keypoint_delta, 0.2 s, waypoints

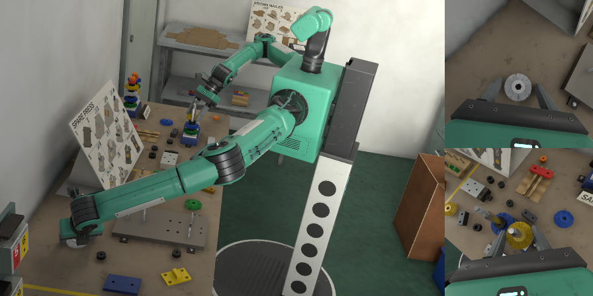R 13 871 1960, -45 82 -36, -62 1 79, 56. L -272 954 1175, -22 82 52, 92 -1 39, 73. Base. Camera 1771, 7 46 89, 99 -15 0

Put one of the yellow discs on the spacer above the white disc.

R499503500511499488492500512 L499500500464500484538500515 B500500500
